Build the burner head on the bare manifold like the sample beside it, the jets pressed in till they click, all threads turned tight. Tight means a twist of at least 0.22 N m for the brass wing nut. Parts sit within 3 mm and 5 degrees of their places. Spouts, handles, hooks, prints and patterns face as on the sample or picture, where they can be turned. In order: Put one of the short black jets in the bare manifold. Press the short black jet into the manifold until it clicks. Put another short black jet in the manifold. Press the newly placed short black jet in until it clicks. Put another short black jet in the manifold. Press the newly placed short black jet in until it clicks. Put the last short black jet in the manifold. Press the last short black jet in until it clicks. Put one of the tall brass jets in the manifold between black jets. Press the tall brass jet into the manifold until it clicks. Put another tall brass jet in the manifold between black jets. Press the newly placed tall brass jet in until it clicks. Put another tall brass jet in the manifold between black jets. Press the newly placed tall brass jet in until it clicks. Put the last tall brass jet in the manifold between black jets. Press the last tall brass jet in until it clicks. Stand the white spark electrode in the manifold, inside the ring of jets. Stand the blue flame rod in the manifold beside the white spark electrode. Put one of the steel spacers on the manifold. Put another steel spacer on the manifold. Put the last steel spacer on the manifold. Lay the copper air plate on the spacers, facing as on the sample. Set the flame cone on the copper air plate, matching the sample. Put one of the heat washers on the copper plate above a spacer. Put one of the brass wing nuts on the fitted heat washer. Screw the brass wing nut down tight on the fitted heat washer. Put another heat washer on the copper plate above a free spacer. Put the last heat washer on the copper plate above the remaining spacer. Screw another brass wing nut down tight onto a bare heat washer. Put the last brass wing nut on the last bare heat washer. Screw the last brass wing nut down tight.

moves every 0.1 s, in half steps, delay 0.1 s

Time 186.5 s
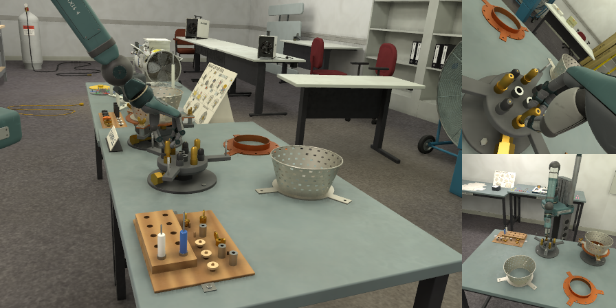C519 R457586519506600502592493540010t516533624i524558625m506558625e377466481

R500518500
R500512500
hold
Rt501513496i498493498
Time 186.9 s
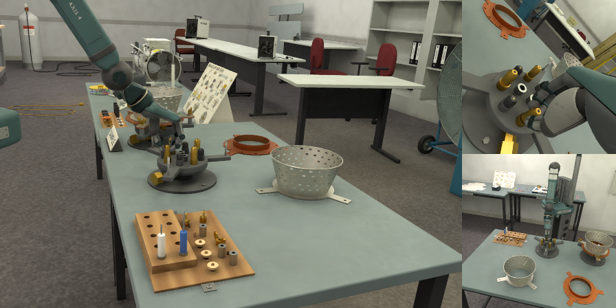C519 R457588519507600502592493540010t515533624i524558625m506558625e379468482

Rt501515495i498492497m500493497
Rt501512496i499494498m500494498
R500506500t500504499i500498499m500498499
R500508500t500499500i500501500m500501500
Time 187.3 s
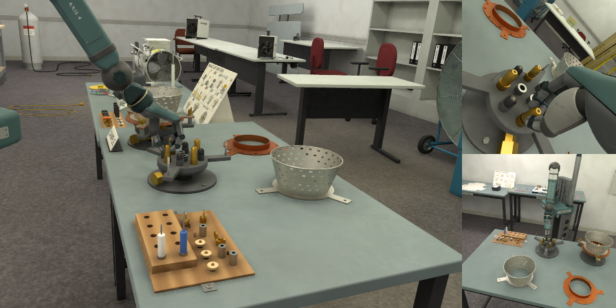C519 R457588519507600502592493540010t515533624i524558625m506558625e379468482

R500506500t500497500i500503500m500503500
R500498500t500495500i500505500m500505500
R502478499t500487500i500514500m500515500
R506460501t500490500i500511500m500513500
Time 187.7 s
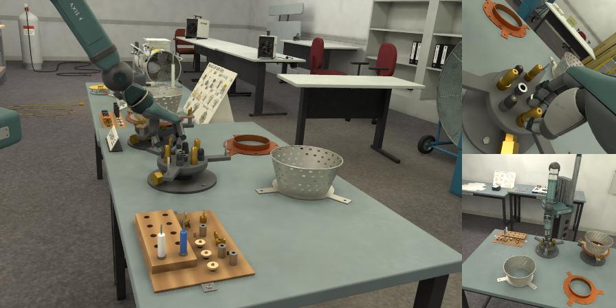C519 R457587519507600502592493540024t515527624i524565625m506565625e379467481

R518462504502500499500t500495500m500508500
R529472509502502496500m500501500
R529488509
R521500505
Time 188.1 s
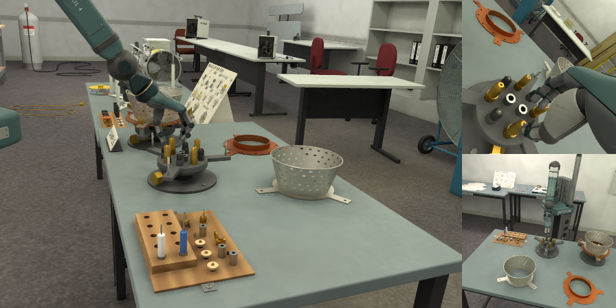C519 R462581520508600503592491539036t515521624i524572625m506572625e378466481

R511514502
R504522502
R500526500
R499532498
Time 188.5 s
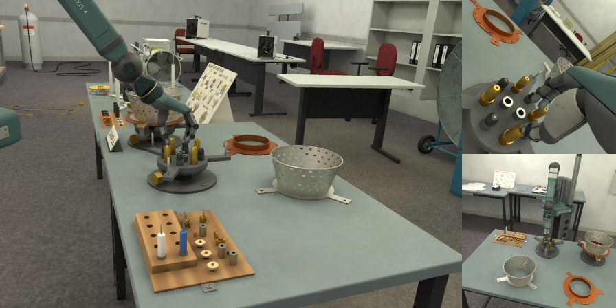C519 R463582521508600503592491539036t514521624i524572625m506572625e380468482

R502532499
hold
hold
R502512499
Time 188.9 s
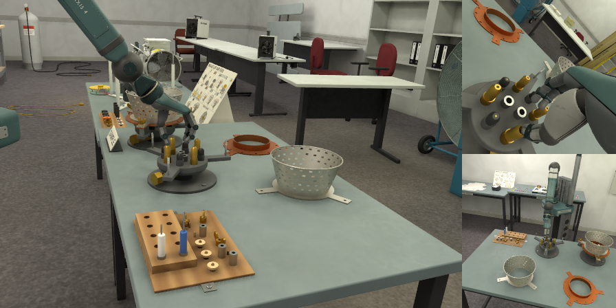C519 R463583521507600503592492539036t514521624i524572625m506572625e380468482

R501496494500502497500t502500501
R503486470502506496500
R502484439502512496500
R503486413500516497500t499500500
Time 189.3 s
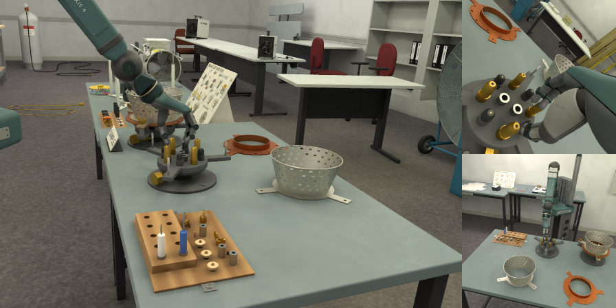C519 R464581515508600503593491535036t516521625i524572625m506572625e378466479

R505494399500518500500t499500500
R506498394498520501500
R505500392498522501500
R507500391500522500500
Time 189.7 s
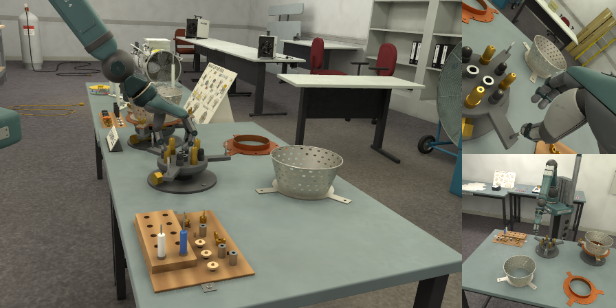C519 R465580493508600502598492521036t515521624i524572625m506572625e377463471

R508502390500522500500
R505504389498522501500
R505504389498522501500
R504504388498524501500
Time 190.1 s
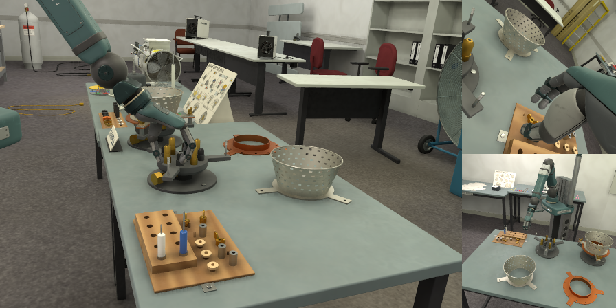C519 R466580471508600500600492504036t515521624i524572625m506572625e377463463

R505504389498524501500
R505506389498522501500
R505506389498522501500
R505508389500522500500
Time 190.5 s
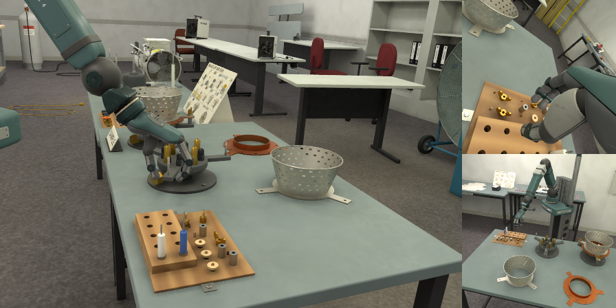C519 R467582448507600499599493487036t515521624i524572625m506572625e378464455

R505510389500522500500
R505514392498520501500
R504518398498518501500
R501522420500514500500
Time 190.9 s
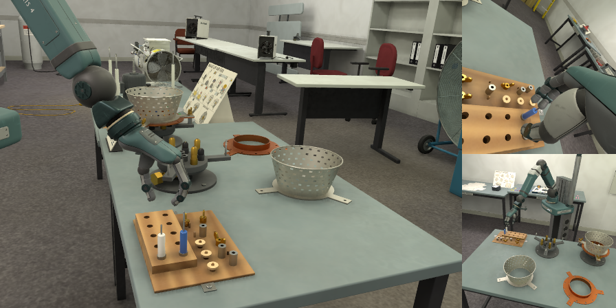C519 R469585426506600498596494473036t515521624i524572625m506572625e381467447

R500522446500510500500
R500514473
R500504490
hold
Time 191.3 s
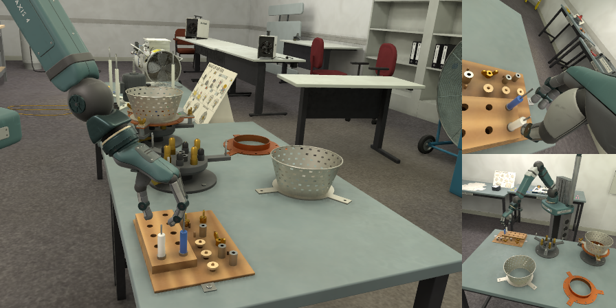C519 R469588419506600498595494468036t515521624i524572625m506572625e383470444

hold
R499514498t500505500i500496500m500495500
R499528498
R500540497t500505500i500496500m500495500
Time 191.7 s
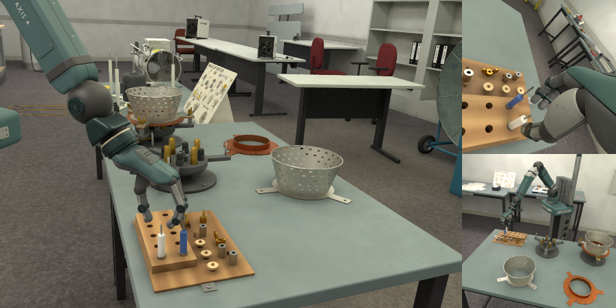C519 R469590419506600498595494468029t515524625i524569625m506569625e385471443

R499544498t500505500i500496500m500495500
R500538500t500504500i500496500m500495500
R500526500t500505500i500496500m500495500
R500514500t500504500i500496500m500495500
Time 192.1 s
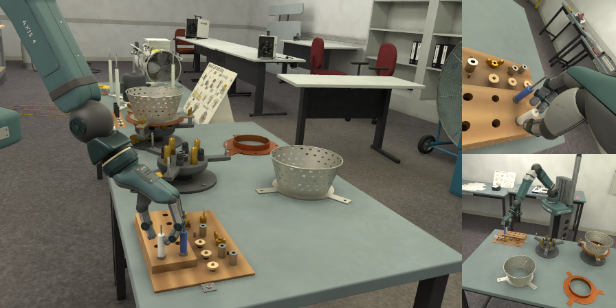C519 R469598419506600498595494468019t515530625i524564625m506563625e389475442

Rt500504500i500496500m500495500
Rt500505500i500496500m500495500
Rt500505500i500495500m500495500
Rt500505500i500495500m500495500
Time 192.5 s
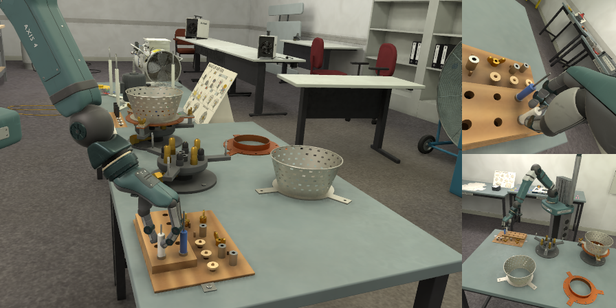C519 R469599419506600498595494468009t516534625i524559625m506557626e390476442

Rt500500499i500495500m500500499
R500500500500500500500t500503499i499499500m500498499
Rt500508498i499498499m500496498
Rt501513497i499497499m500494498
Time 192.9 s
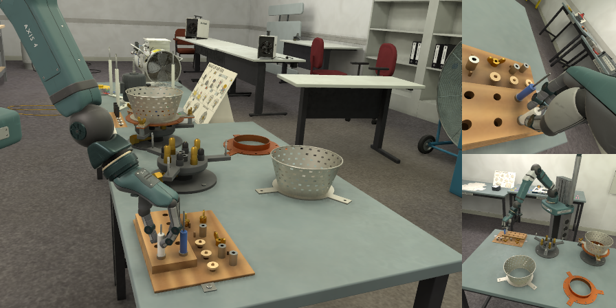C519 R469599419506600498595494468007t516535625i524557626m507556626e390476442

R500496500t501511497
R500476500t500510497
R499454506i499495498m499494497
R496438528500496500500
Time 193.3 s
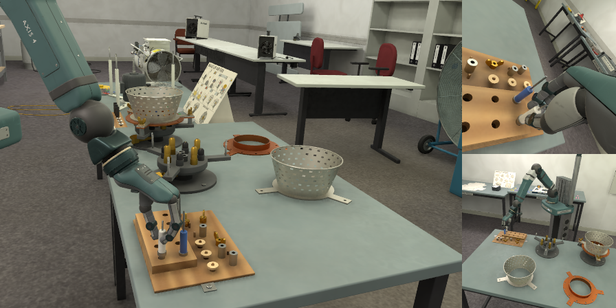C519 R469594419506600498595494468006t516536625i524558626m507556626e387473443

R498432554500490500500
R498440578500484500500
R497452594500482500500
R497464601500480500500
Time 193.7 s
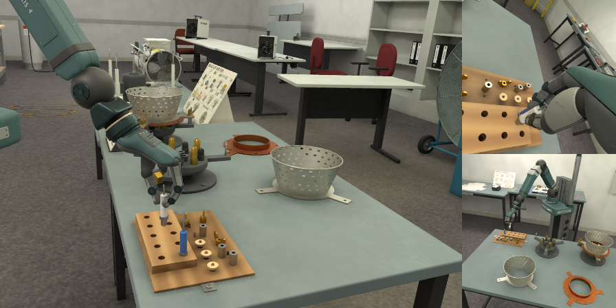C519 R468581434506600498597493478005t516536625i524557625m506556625e379465450

R497472607501478502500t500512496i499495498m500494497
R496478610501478502500t500513495i498494497m500493497
R497480611500478500500i498494498
R497482611502478499500m499493497
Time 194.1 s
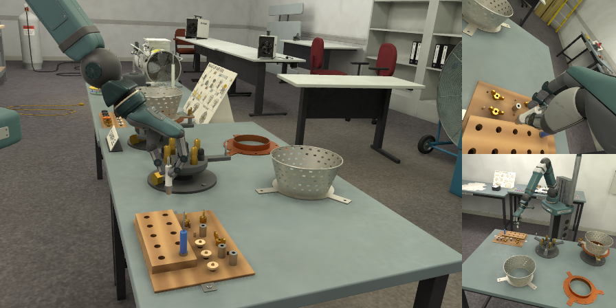C519 R467576456506600499600494494005t516537624i524557625m507556625e374461458

R496486612501478502500
R496490612501478502500
R497490614500478500500
R497492614502478499500
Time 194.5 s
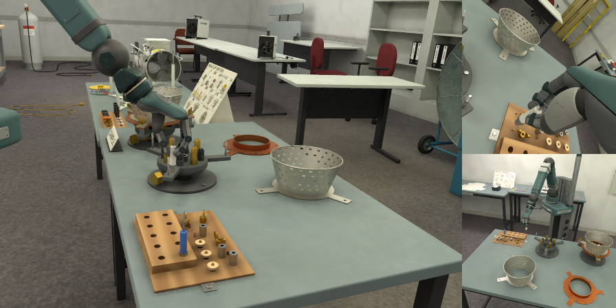C519 R466574479506600500599494511005t516537624i523558625m506556625e373461466

R497492614502478499500
R496494612500478500500
R496496612500478500500
R494498614500478500500
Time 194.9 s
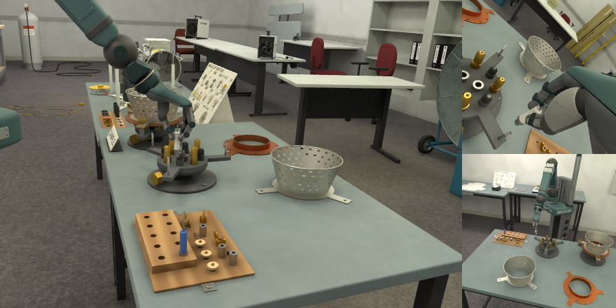C519 R466572502506600501596494527005t516537624i523558625m506556625e373462473

R494502614500480500500
R493510609502480499500
R495518601502482499500
R497526577500488500500
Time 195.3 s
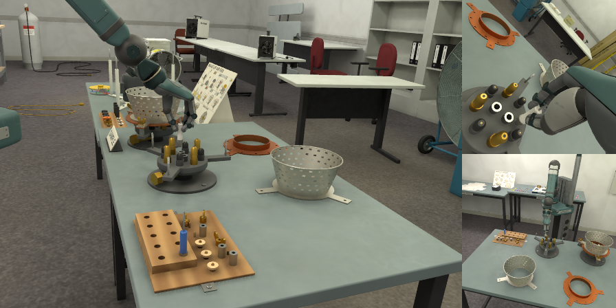C519 R465574525506600502591494541005t516537624i523558625m506556625e377465481

R497528550501492502500
R497520522t499511497i499494498m500494498
Rt499508497i499495498m500495498
R498500501502500499500
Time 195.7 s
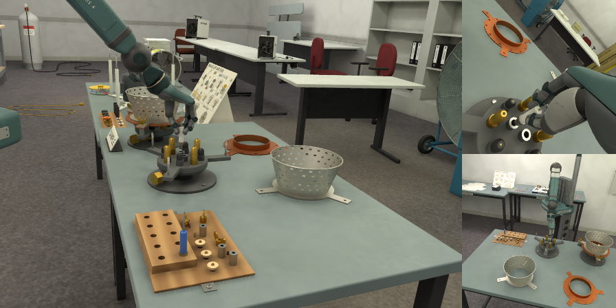C519 R464579531505600502589494544005t515536624i523557625m506556626e379468485

Rt500509497
hold
hold
R500504500500498497500
R500508500499496496500
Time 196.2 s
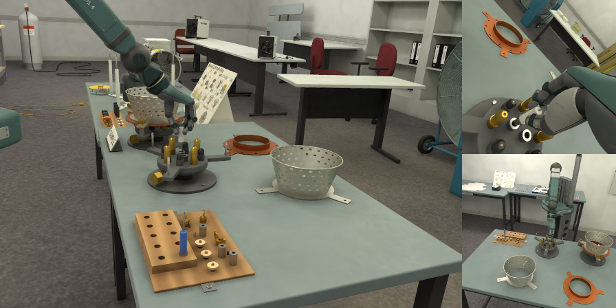C519 R464579531506600503589494544006t515536624i523557625m506556626e379468485

R500514500
R500518500
R500522500
R500522500
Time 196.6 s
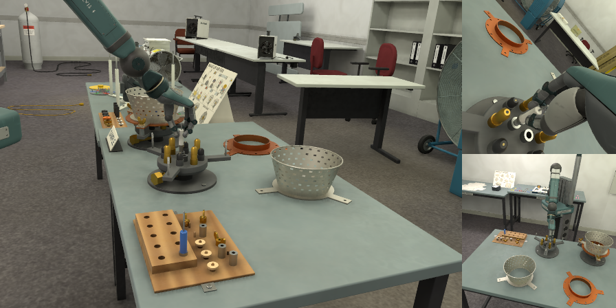C519 R465582532507600502589492546006t515536624i523557625m506556626e381470486

R500512500
hold
R499500498
hold
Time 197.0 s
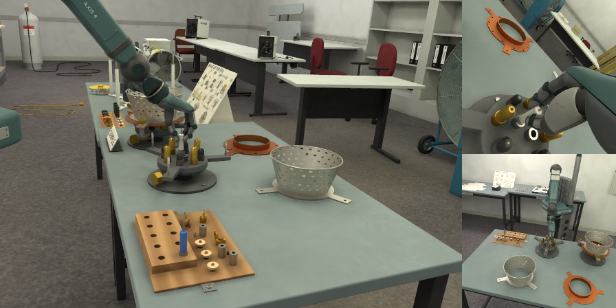C519 R464584531507600502589492546006t515536624i523557625m506556626e382471486

Rt500507498i500497499m500497499
R500502500t500502500i500499500m500499500
Rt500499500i500501500m500501500
R500500500t500497500i500503500m500503500
R500496500t500495500i500505500m500505500
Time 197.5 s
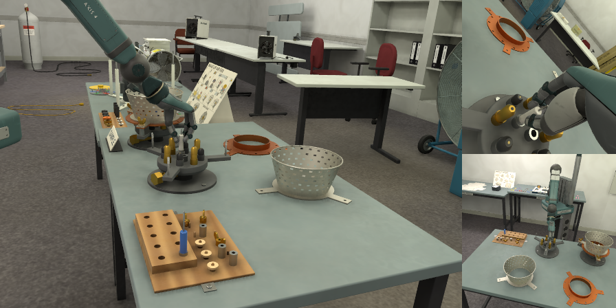C519 R465584531507600502589492546008t515534625i524558625m506557626e382471486

R499478498t500485499i501516499m500518499
R501462492t500488500i500513500m500515499
R504466465500506500500t500492500i500508500m500509500
R508482437500512500500t500498500
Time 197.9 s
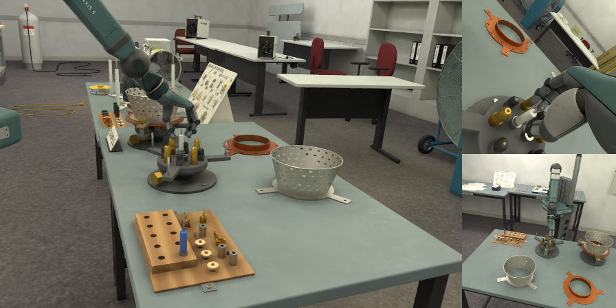C519 R465579530508600502589492545035t515522624i524572625m506572625e379468484

R512492412500518500500
R515498395500520500500
R513500386500522500500
R515502385498522501500
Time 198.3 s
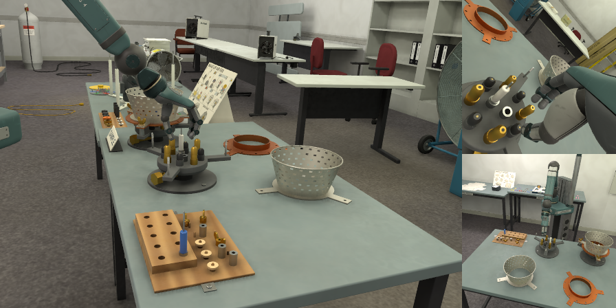C519 R467578511508600502594492533036t515521624i524573625m506573626e378465476

R515502385498524501500
R516504384500524500500
R515506385500524500500
R516506384498524501500
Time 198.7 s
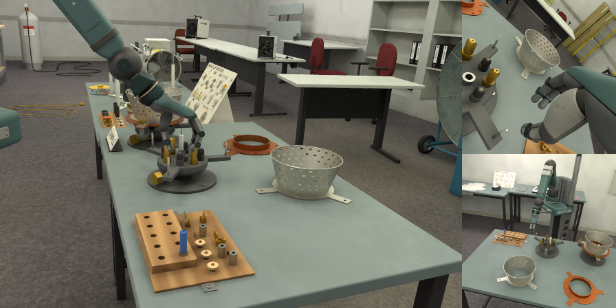C519 R470579487508600501598492516036t515521624i524573625m506573626e379464468

R515506385498522501500
R513504383498522501500
R513504383500524500500
R513504383500524500500
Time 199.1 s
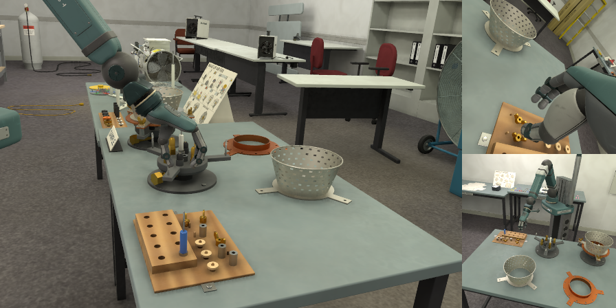C519 R473580463507600500600493499036t515521624i524573625m506573626e381465460

R515506385500522500500
R515506385500522500500
R513506386500520500500
R513504389500520500500
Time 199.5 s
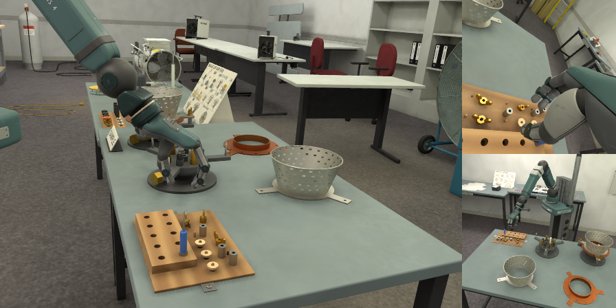C519 R477581440506600499598494482036t515521624i524573625m506573626e384468451

R510504408500516500500
R506502434500510500500
R501502464
R501500487499502498500
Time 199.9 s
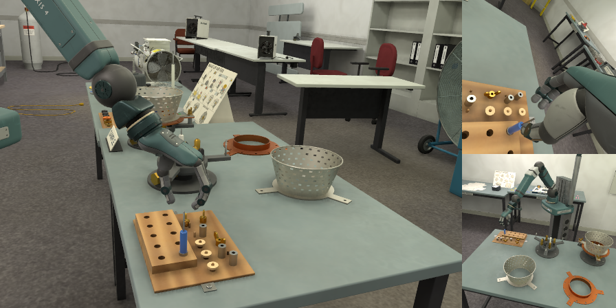C519 R479582423506600499596494472036t515521624i524573625m506573626e385471446

R499500496
hold
hold
hold
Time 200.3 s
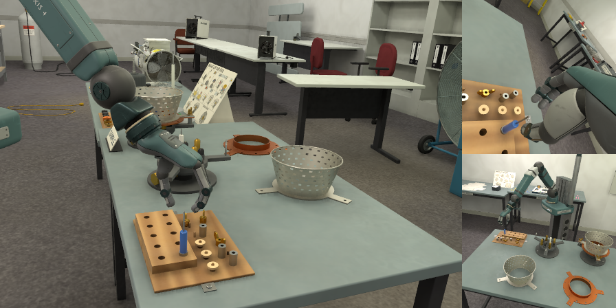C519 R479582422506600498596493472036t515521624i524573625m506573626e385471446

R498520501t500505500i500496500m500494499
R500542503
R500560503t500505500i500496500m500495500
R501566502t500504500i500496500m500496500
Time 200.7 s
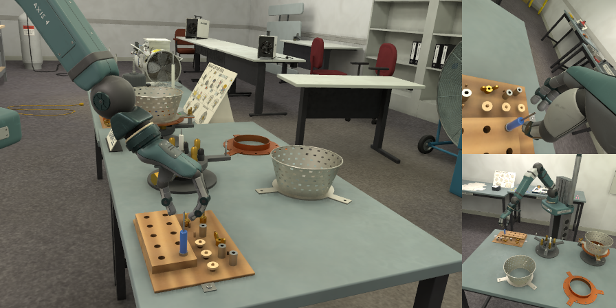C519 R479590423506600498596494472027t515526624i524569625m506567625e389474445

R500556500t500504500i500496500m500496500
R500540500t500504500i500496500m500495500
R500520500t500504500i500496500m500495500
Rt500504500i500496500m500495500
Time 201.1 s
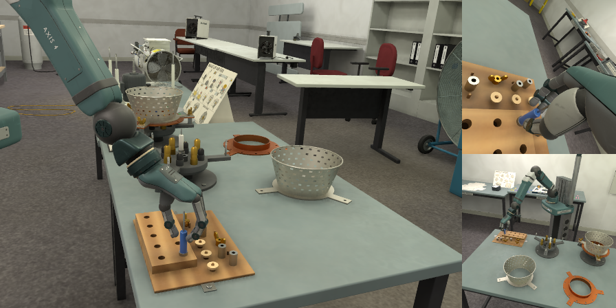C519 R479599423506600498596494472017t515530624i524564625m506562625e394479443

Rt500504500i500496500m500495500
Rt500504500i500496500m500495500
Rt500504500i500496500m500495500
Rt499499500i500495500m500501500
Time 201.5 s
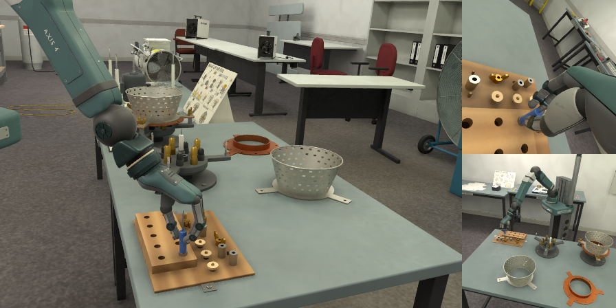C519 R479599423506600498596493472009t516534625i524559625m506557626e394479443

Ri500495500m500501499
Ri500495500
Ri500495500
R498496501t500505499i499499499m500498499
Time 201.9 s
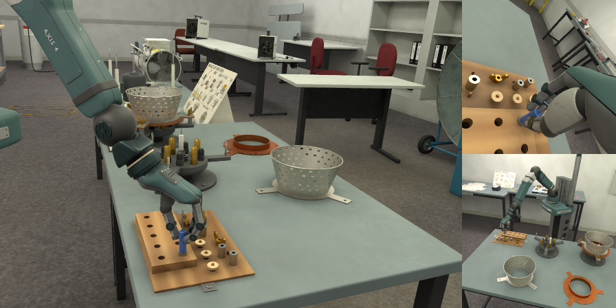C519 R479599423506600498596493472009t515532625i524553626m506558625e394479443

R498476501t501509498i499498499m500496499
R499454506500498500500t501507498i499500499m500497499
R496436528498494501500t501507498i499498499m500497499
R494428552500490500500t500507498i499497498m499496498
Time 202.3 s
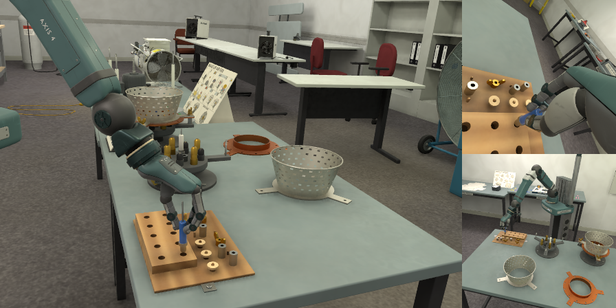C519 R478590425506600498596494474006t515535624i524554625m507558625e389474446

R491436576500486500500t500507498i499496498m499495498
R490452592501484502500t500508498
R491464603501482502500i499497499
R489470607500480500500t500509497m500495498
